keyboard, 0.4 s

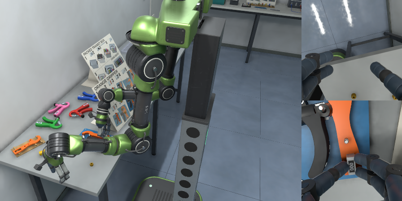R -233 991 1086, 2 100 8, 33 -8 94, 7, tips 0 -12 145, 12 11 146, -12 11 146. L -374 910 737, 0 100 0, -77 0 63, 55, tips 0 37 145, 12 -36 147, -12 -35 146. Base. Camera 1035, 1 57 82, 100 -3 0

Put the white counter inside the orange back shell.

R> z3 thumb 0 -13 4 index 0 13 5 middle 0 13 5
